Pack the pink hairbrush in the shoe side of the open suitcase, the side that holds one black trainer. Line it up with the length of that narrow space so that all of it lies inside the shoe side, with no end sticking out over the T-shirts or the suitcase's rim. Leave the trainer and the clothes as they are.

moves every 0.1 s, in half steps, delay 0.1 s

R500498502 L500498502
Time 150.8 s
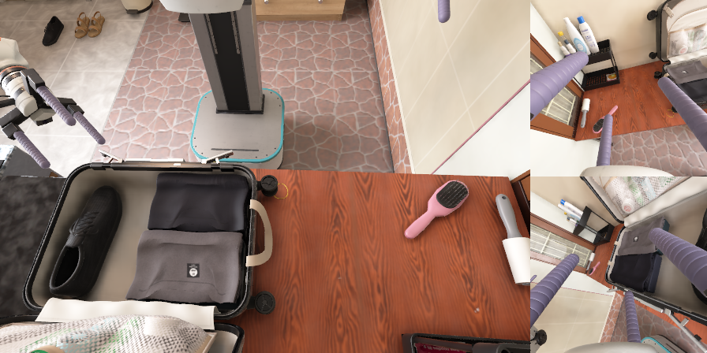C564 R401615323568529433428509431116e304558439 L562565351493531405400501508116e594616474

R497498504 L503510496
L510528490500502498500e498498522
R493498507 L521550477503510493500e497500528
R488498510 L531572467507518487500e494506519
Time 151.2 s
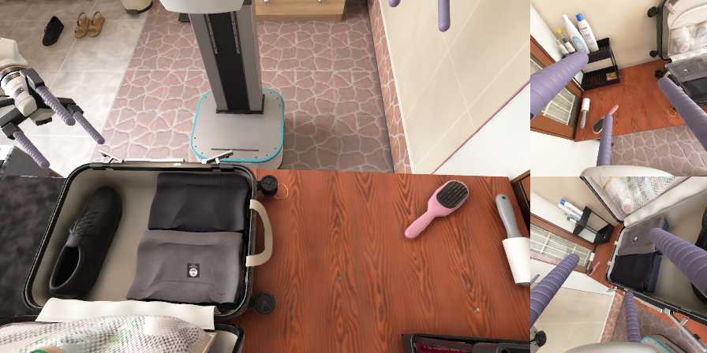C564 R400615323568529433428510431116e304558439 L564571348490533406401504511116e593616477

R484498511 L536584460509524485500
R481500513 L537588458509526483500
R475498515 L539586459508526481500
R470498519 L540586461510526481486
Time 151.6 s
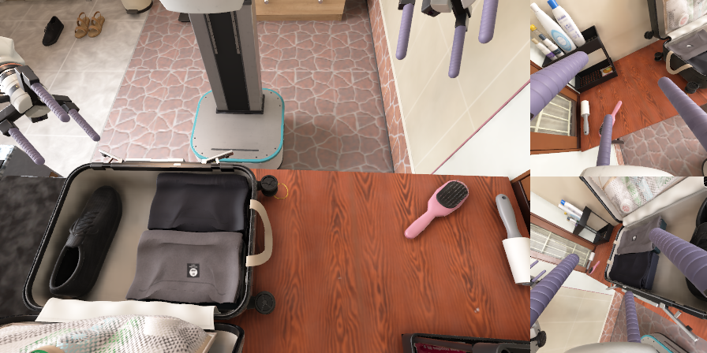C564 R395615326568529433428509431116e303555443 L574593337476542412407516533116e593616478

R470498519 L540586461510526481500
R470498519 L540586461510526481470
R470498519 L540584459510524481500
R468498520 L540584459510524481469
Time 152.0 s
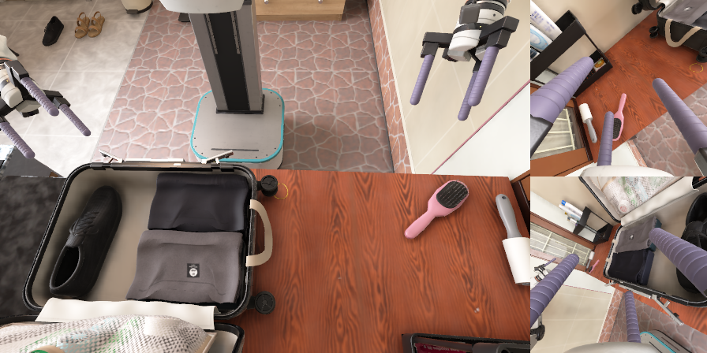C564 R389615330568529433428509431116e302551449 L582611329467551421417524550086e596609472

R468500520 L538584460510526481500
R470500519 L538586462510526481489
R473498515 L535574468507522483500
R479498512 L525554476505516487500
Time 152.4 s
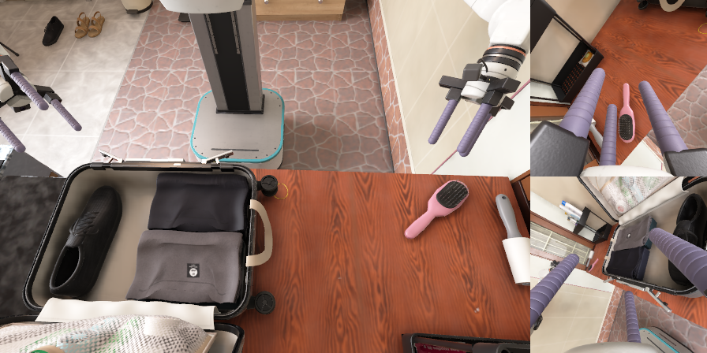C564 R382615333568529433428510431116e302549454 L590630320460561432432529567060e599596460

R484498511 L518540483504512491500
R486498511 L515538487504512491500
R486498511 L515536487504512491500
R486498510 L515536485504510491500
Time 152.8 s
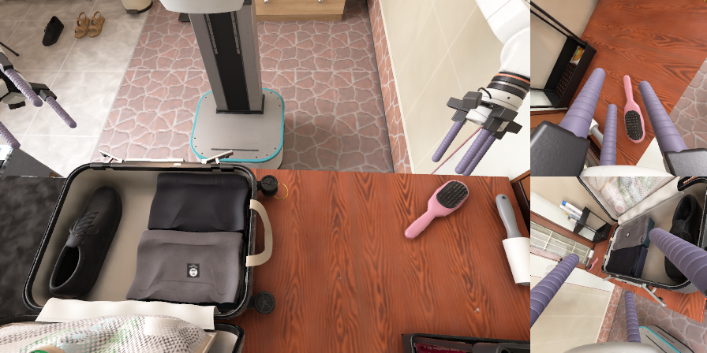C564 R379615335568529433428509431116e302547457 L594639316457566438441532574060e599581450

R488498508 L513536486504508491500
R489498506 L511536486505510493500
R488500508 L509534485505510493500
R490498508 L507538485503510493500
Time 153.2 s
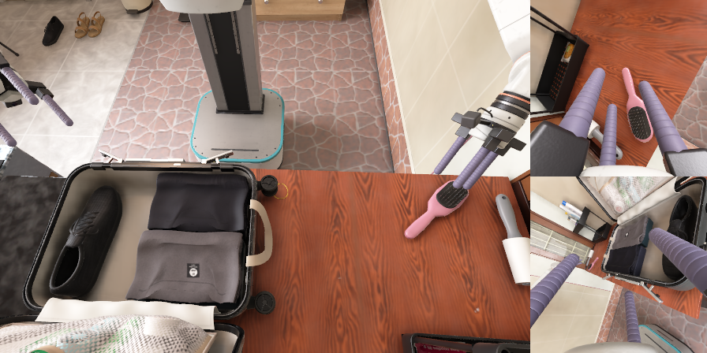C564 R377615336568529433428510431116e303546458 L598648312457571444449532580060e595571437

R491498506 L507542487502510492500
R491498506 L505544487503512493500
R491498506 L505546485504512491500
R493498507 L501542486
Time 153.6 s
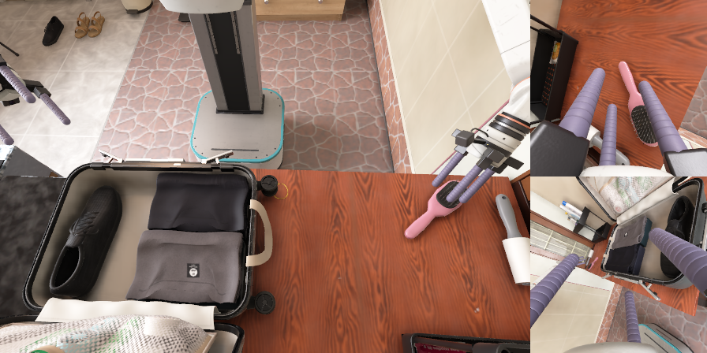C564 R375615337568529433428509431116e303545459 L599658308457575450458533585060e590573424

R493498507 L498536489501502496500
L497520495500502498500
hold
hold
